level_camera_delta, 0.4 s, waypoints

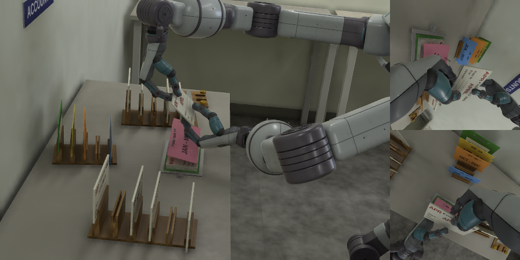R -7 694 1728, 70 71 -4, -71 70 3, 0, tips 20 48 152, 33 66 154, 6 67 153. L 53 750 1725, -62 -47 63, 61 -79 2, 22, tips 21 -37 153, 30 -79 155, 6 -80 155. Base. Camera 907, 4 42 91, 100 -8 0

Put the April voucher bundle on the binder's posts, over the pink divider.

R500500500500500500500t502532485i496481492m501485492 L497498500500500500500t500500500 B500500500
